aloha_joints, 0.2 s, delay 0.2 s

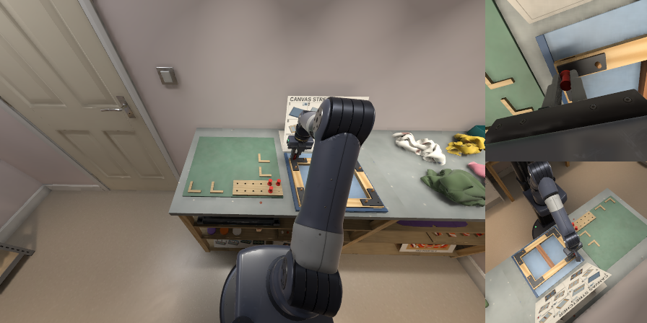R joints 11 50 68 0 62 -12, 593 -102 65, 1 1 -100, 1 -100 -1, 17. Torso joints 519. Base. Camera 19 155 682, 65 1 -76, 2 -100 0
[0.192, 0.867, 1.191, 0.007, 1.078, -0.202, 0.15, 0.519, 0.000, 0.000, 0.000]

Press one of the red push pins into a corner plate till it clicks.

[0.192, 0.889, 1.197, 0.007, 1.050, -0.202, 0.00, 0.519, 0.000, 0.000, 0.000]
